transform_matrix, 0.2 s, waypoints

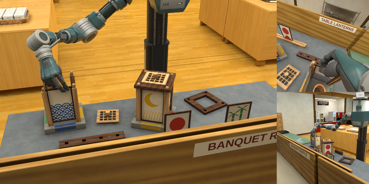R 451 -563 206, 6 37 -93, 100 -4 5, 0, tips 15 40 125, 24 54 126, 7 55 125, -10 42 56, -22 42 51. Base. Camera 1522 -503 800, -83 20 -51, 23 97 0
matrix: 0.014 0.998 0.061 0.451 0.926 -0.036 0.375 -0.563 0.376 0.051 -0.925 0.206; gripper: 0.000; thumb: 0.015 0.040 0.125; index: 0.024 0.054 0.126; middle: 0.007 0.055 0.125; ring: -0.010 0.042 0.056; little: -0.022 0.042 0.051
base: 0.000 0.000 0.000

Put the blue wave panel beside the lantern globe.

matrix: 0.014 0.998 0.062 0.451 0.927 -0.037 0.373 -0.563 0.374 0.052 -0.926 0.198; thumb: 0.016 0.051 0.121; index: 0.023 0.048 0.123; middle: 0.006 0.050 0.124; little: -0.021 0.042 0.051
